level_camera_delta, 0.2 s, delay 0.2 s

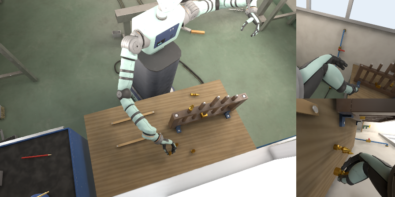R 147 1158 165, 22 64 -73, 96 0 29, 15, tips 12 26 105, 19 54 104, 3 53 103. L 621 840 840, -54 50 -68, -79 0 62, 56, tips 13 -5 104, 18 -74 106, 4 -74 105. Base. Camera 1224, 1 91 42, 100 -1 0

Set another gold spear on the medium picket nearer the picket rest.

R532410509501499502485t500514496i500495499m500493497 L500500500500500500499t500500500i500500500m500500500 B500500500
